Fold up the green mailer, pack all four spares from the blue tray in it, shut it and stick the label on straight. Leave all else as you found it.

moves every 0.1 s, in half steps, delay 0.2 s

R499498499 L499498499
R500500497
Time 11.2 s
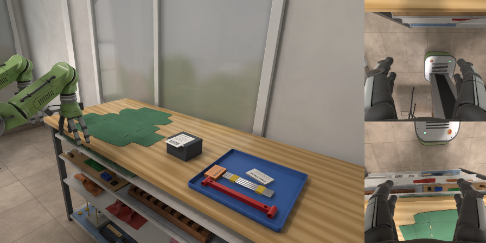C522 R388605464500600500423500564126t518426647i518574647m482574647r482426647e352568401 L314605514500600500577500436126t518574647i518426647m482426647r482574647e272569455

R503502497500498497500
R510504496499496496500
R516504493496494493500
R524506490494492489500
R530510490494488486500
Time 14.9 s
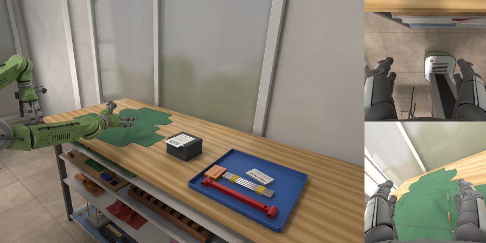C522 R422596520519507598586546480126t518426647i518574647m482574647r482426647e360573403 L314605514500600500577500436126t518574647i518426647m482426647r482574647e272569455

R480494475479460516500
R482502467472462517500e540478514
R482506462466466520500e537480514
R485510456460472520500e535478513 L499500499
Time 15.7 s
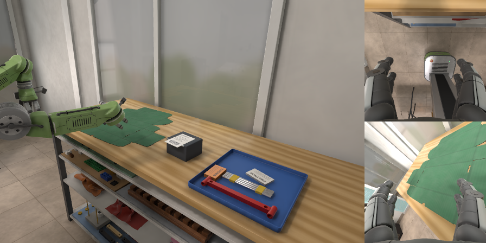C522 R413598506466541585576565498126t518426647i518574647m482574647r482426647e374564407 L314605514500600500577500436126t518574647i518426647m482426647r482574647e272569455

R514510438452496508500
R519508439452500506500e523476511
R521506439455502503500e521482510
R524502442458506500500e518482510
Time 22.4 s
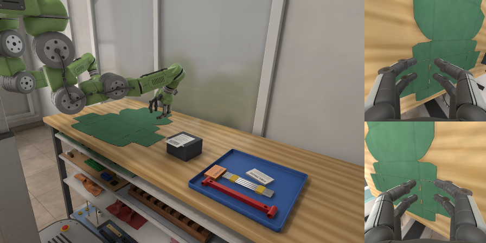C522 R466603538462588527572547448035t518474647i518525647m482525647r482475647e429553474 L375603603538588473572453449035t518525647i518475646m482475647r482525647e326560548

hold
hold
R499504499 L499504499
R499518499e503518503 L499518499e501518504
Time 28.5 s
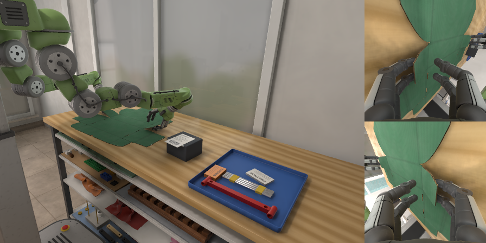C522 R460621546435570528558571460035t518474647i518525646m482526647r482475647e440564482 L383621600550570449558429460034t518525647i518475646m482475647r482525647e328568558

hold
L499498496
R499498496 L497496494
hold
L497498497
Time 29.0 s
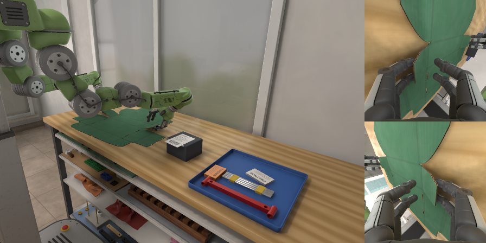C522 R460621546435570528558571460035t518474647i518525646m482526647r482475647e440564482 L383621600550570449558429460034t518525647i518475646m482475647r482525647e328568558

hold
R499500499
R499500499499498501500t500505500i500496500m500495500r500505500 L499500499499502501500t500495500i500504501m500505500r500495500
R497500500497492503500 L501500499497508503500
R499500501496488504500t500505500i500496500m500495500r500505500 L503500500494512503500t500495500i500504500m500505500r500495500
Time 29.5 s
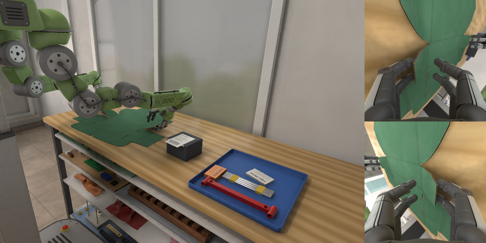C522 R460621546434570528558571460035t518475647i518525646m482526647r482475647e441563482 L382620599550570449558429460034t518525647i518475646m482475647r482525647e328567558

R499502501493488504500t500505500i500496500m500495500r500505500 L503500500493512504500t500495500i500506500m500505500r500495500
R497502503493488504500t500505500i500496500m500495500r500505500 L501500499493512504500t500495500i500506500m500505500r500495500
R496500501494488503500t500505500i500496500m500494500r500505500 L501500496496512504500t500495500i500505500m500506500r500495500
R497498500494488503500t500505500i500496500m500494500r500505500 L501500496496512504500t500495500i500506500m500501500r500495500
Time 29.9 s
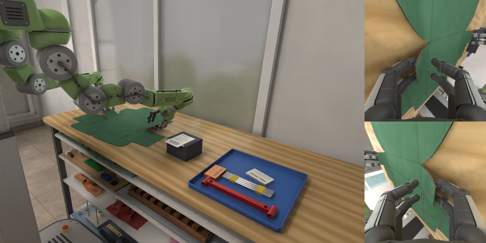C522 R460621547430569520559571462023t518482647i518520646m482520647r482481647e445559488 L383621599543569442557429458021t518518647i518481647m482480647r482519647e332563564

R497498500494488503500t500505500i500496500m500500499r500505500 L503500497494512503500t500495500i500506500r500495500
R499500499497490503500t500505500i500496500r500505500 L501500499496510501500t500495500i500506500r500495500
R499502499500494500500t500505500i500496500r500505500e508494511 L499502499500506500500t500495500i500500499r500495500e507520507
R499502496504496499500t500505500i500495500r500505500 L494502497503504497500t500495500r500495500
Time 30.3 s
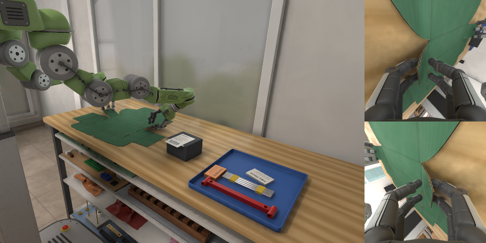C522 R460622547427568512560571464013t518487647i518516646m482516647r482486647e448556492 L383621599537567436555429457010t518512647i518486647m482482647r482514647e335560568

R499502493t500505500i500495500r500505500 L494502497t500495500r500495500
R499502493504498499500t500504500i500495500m500501501r500505500 L496500499503502497500i500499500r500495500
R499502496504498499500t500506497i500490496m500491497r500509495 L496504499504502496500t500497499i500507499m500507498r500495498
R500502497503498497500t500515491i500477487m500476490r500522487 L496502499503502497500t500488493i500521491m500522491r500482490
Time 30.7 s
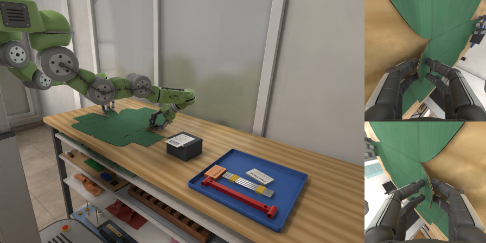C522 R460623547427567510561572467003t518494647i518512647m482518646r482492647e449556493 L383622599535567435553428454004t518506647i518486646m482482647r482508647e335563569

Rt500523485i500465477m500466481r500531478 Lt500479487i500533482m500533483r500472481
Rt500522485i500465476 Lt500476484i500535478m500533481r500469478
Lm500531481
Lm500530482
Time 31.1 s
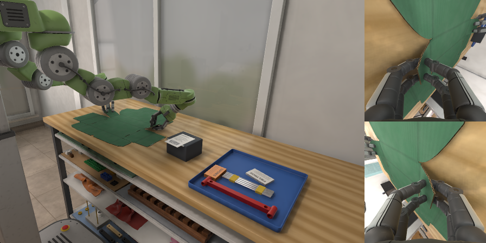C522 R460623547427568511563572469000t518497645i518510646m482511644r482497644e449557492 L383623600536567435551428453000t518503646i518490646m482489645r482503644e335563569

Rt500521487 Lr500470479
hold
R499498493507500493500 L494498497510500499500
R496492490517498483500 L493494493523502492500
R492488486524498476500e445552450 L490488487531502486500
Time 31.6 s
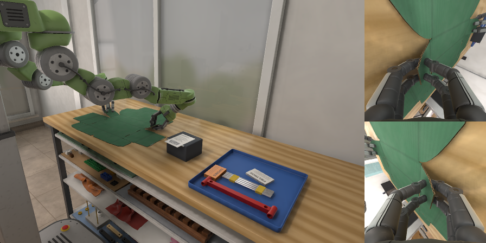C522 R460623547427568511563572470000t518497645i518510646m482511644r482497644e448557492 L383623600536567436550428452000t518503645i518490646m482489645r482503644e334564567

R490486484528498472500 L489488486535502485500
R490488484530496473500 L487490487537504483500
R492490486530496473500 L489490489537504483500
R494492489531494475500 L490492490534504480500
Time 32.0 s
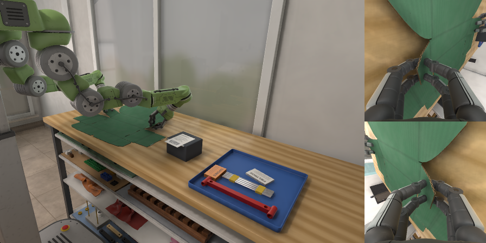C522 R459621546437575521573566481000t518497645i518510646m482511644r482497644e439565484 L382621598542575448543434439000t518503645i518490646m482489645r482503644e330571558

R497494489534492480500 L490496493531506477500t500478486i500535477
R499498490537490486500 L490500496528510475500
R501500490538488487500 L490502499526512472500
R501502490537488486500 L490502499526512472500
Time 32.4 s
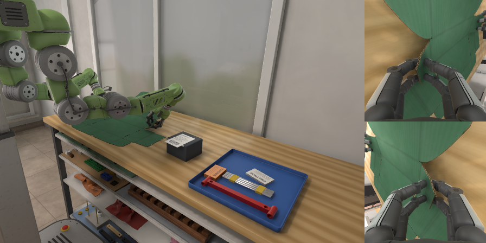C522 R458620544449577538583555499000t518497644i518510646m482511644r482496644e428576472 L381620597554577466530445422000t518502645i518489646m482489645r482503645e324583544

R501502490535488487500 L490502499527512470500
R501502490537488489500t500519487i500464475r500530480 L490502499527512470500
R501504490538488487500 L490504499526512472500
R503504492535486487500 L492502500526514472500
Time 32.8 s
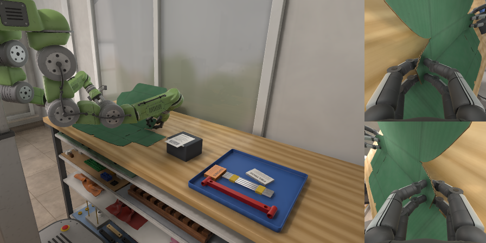C522 R458619543451570552586548517000t518498644i518510646m482511644r482496645e425581467 L380620596566570473515453413000t519502645i518489646m482489645r482504645e320588540

R504504493533482487500 L492502500524518473500
R504502496533478487500 L493502501523522475500
R504502496531478489500 L494502503523524475500
R504502496531478489500 L494500503523524475500
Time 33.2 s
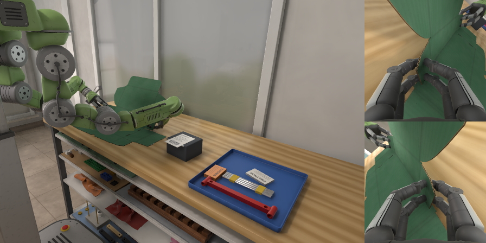C522 R458620542449557564586533539000t519497644i518510646m482511644r482496645e424587463 L379620596578558475494467406000t519502645i518489646m482490645r482504645e317593537

R504502496531476489500 L496500501521524476500t500479487i500536476r500468477
R504500496531476489500e524508507 L496500501523524477500e499496513
R504500496530476487500t500519489i500465476 L497500503523524477500
R504500499528474486500 L499498504524526479500
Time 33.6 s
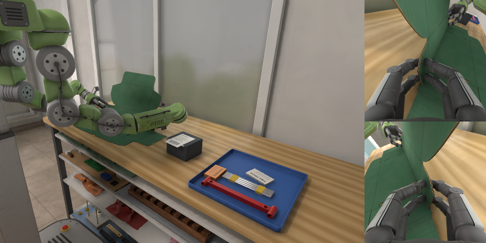C522 R458620542443548567581519556000t519497644i518510645m482510644r482496645e426587463 L379620597583548470476481405000t519502645i518489646m482490645r482504645e316594539

R504498501525472483500 L499496504525528483500
R506498503524472482500 L499498504527528484500
R506498503524472482500 L500498506525528486500
R506498503523472480500 L500498506525528486500
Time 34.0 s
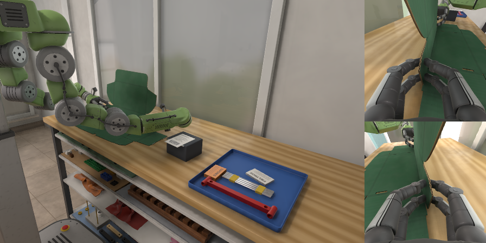C522 R459620542434540564570499572000t519497644i518509645m482509644r482496645e432587466 L379620597583540461458500409000t519502645i518490646m482491645r482504645e317592545

R506498503521474479500 L501496507528528489500
R504498504520474477500 L503496506530526490500
R504496504518476473500 L504496507531524492500
R506496506520476472500i500466478m500475485 L504496507533524493500
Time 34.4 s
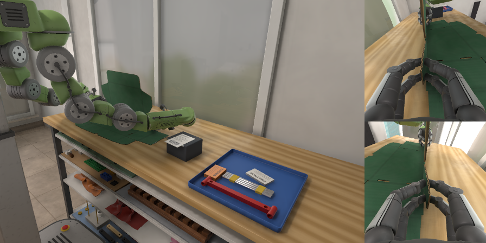C522 R459620543427538557553479582000t519497645i518509645m482509644r482496645e438584470 L379620598579539452442521421000t519503645i518490645m482491645r482504645e318588552

R506496506520476472500 L503496506533524493500i500534478m500527483
R506496506520478472500 L503496506534522494500
R503496506518482470500 L504496504537520494500
R501498504517482469500 L503496503537518494500
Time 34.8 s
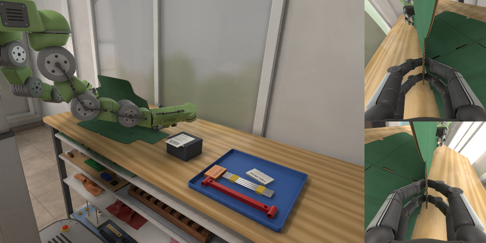C522 R460619545425545549530457585000t519496645i518509645m482509643r482496645e442581475 L381620600572545447431543442000t519503645i518491645m482491644r482503645e321585557

R501498501518484468500 L503496503535516496500
R501498501518486468500t499521487i500468479r500531479 L503498503537514497500
R500498503517486466500 L501498501537512497500
R500498503516488465500 L501498501538512499500i500532479m500527484
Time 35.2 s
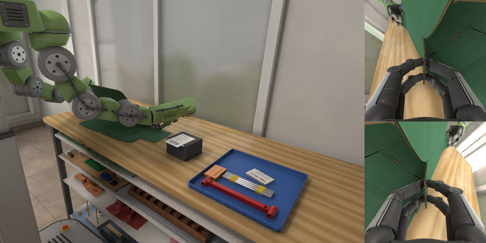C522 R461620546430555546508442581000t519496645i518508644m482508643r482496645e439583475 L382620601567555451427558464000t519503646i518491644m482491644r482504645e323586556

R500498503516488465500 L501498501538512499500
R500500503514490463500 L503498500538510501500
R500500503514492463500 L503500500538508501500
R503500503511494469500r500532477 L503500503534506500500t499478486i500533480m500525485r500466475
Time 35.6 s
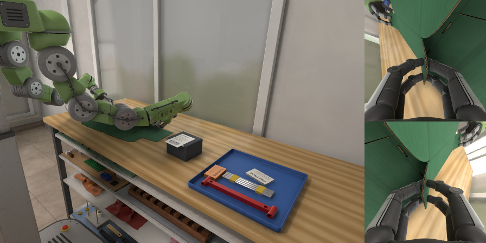C522 R461620547439564547488435575000t518496645i518508644m482508643r482496645e436586475 L383620601565564459426565485000t519503646i518491644m482491644r482504645e323589552

R506504506506498480500i500467480m500477486r500534475 L504504507521502501500r500465473
R510506510499502496500 L507504513506496503500
R513506513493508513500t500518489i500466481 L507506518486492503500t499481488r500464472
R516506513489512525500 L506506520472488500500
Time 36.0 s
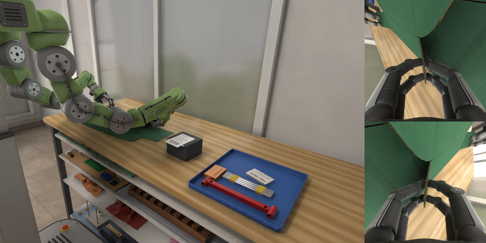C522 R462619548450572549472433569000t518498644i518510643m482507643r482494646e432589474 L383619602563571470426567502000t519501644i518489644m482492644r482505646e324592549

R514504511487512533500 L506504517466488500500
R510500507490510527500 L503500511472490500500e501482530
R504498501 Lt500478486i501532482m501524486e500494514
R500496497499504501500t499521487m500478487 L499496499499496501500
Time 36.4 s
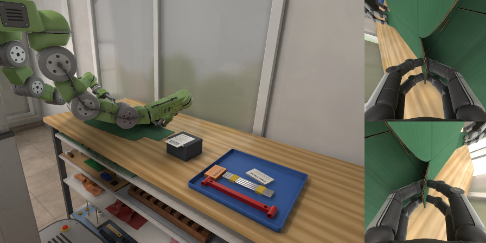C522 R465620551439564546490436576000t519496645i518509644m482507643r482495646e440583478 L386620606565564459426565483000t518503645i518491644m482492644r482504646e325586557

hold
R497498497
R501500501497502506500 L500498503494498500500
R506500506493506518500i500469482r500534475 L503500508480492500500
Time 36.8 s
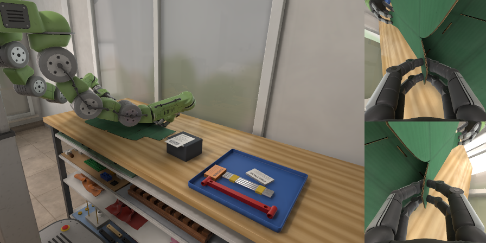C522 R465620551438563547493436577000t518496645i518508644m482508643r482495646e440583478 L386620606566563458426564480000t519503645i518491644m482492644r482504646e325586557

R510500510489512528500 L504500513469488500500
R511500511489518531500 L506500514466482500500
R510498510490522530500 L506498511467478499500
R507498507490524527500 L506498508470476499500
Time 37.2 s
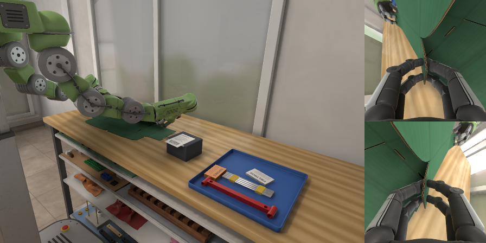C522 R466620553432556547507441580000t518496645i518509644m482507643r482495646e446577481 L387620608568556453427559465000t519503645i518491644m482492644r482504646e325581563

R506498506490524527500r500534474 L503496508472474500500
R504500507490524527500 L503500508472474500500
R506500508490526527500 L504500510472474497500
R507500507490528527500 L506500508473474499500
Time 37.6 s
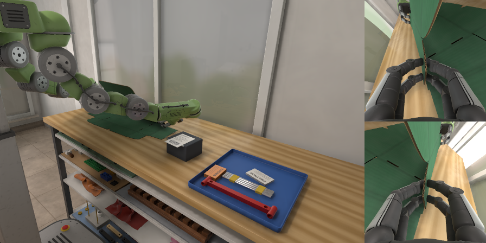C522 R468620555430546554530450581000t518496645i518509644m482508643r482495646e448576480 L388620610575546453434550444000t519503646i518491644m482491644r482504645e324581565

R506500506490528524500 L504500507475472500500
R504498504491530520500 L503498506477468500500
R501498504491532517500 L501496504480466503500
R500498503491534514500 L500496503482466504500
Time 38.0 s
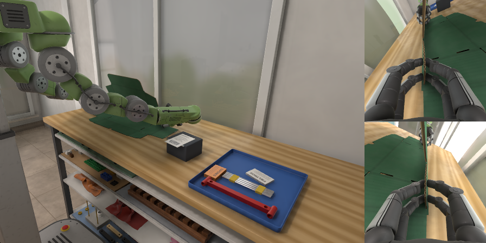C522 R470620558434536566556466575000t518496645i518509644m482509643r482496645e446580477 L390620613585536462449535421000t519503645i518490644m482491644r482503645e322585561

R503498503491536514500e455544472 L501496501483466503500
R500498503490536516500 L503498503482466501500
R499498501489534517500 L504498499480466503500
R493498501487532518500 L504498493479468504500e496534450
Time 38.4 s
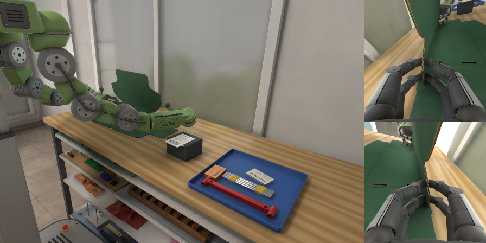C522 R470620560445534576574477563000t518496645i518509645m482510643r482497645e439587473 L391620614591535476467523409000t519503645i518490645m482491644r482503645e320591553

R489496500487532518500 L506496489477468506500
R484496501486530520500 L507496487477470506500
R483496503487530518500i500468480r500531476 L509496486479470504500
R480498506490532516500 L511498483480468503500
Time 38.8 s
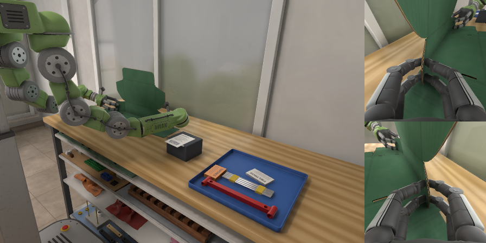C522 R470620560462536585590495543000t518496645i518509645m482510643r482497644e426594466 L392620614593536494492505400000t519503645i518490645m482490644r482502644e319598540

R479498510493536513500 L516498482484464501500
R476500513496536510500 L520498483489462500500
R476500513499538510500t501522486r500531477 L521498482492464497500t499477485i501532481m501526487r501467474
R476498513500538508500 L521498482492464497500
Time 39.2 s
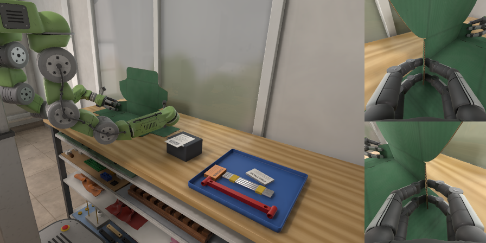C522 R467619562479539590598508519000t518496645i518509645m482510643r482497644e415598461 L395619612591539513517492402000t518503645i518490645m482490644r482502644e318602528

R475498514499538507500 L523498483493462499500
R475500514499536507500 L523500483493462499500
R475500514499536507500 L523498483493464499500
R476500516499538507500 L523498483492464497500
